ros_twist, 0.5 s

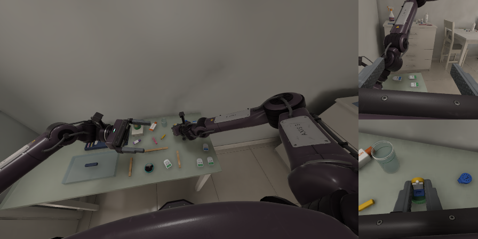R 601 -64 37, 71 26 -65, 34 -94 0, 19. L 397 84 272, -19 -98 -7, -98 19 -2, 110. Base. Head -9 50. Camera 130 -11 667, 64 -10 -77, -15 -99 0

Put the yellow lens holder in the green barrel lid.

right_twist: {linear: {x: 0.001, y: -0.001, z: -0.012}, angular: {x: 0.01, y: -0.01, z: -0.01}}
right_gripper: {position: 0.000}
left_twist: {linear: {x: 0.000, y: 0.000, z: 0.000}, angular: {x: 0.00, y: 0.00, z: 0.00}}
left_gripper: {position: 0.110}
cmd_vel: {linear: {x: 0.000, y: 0.000}, angular: {z: 0.000}}
head: {pan: 0.00, tilt: 0.00}
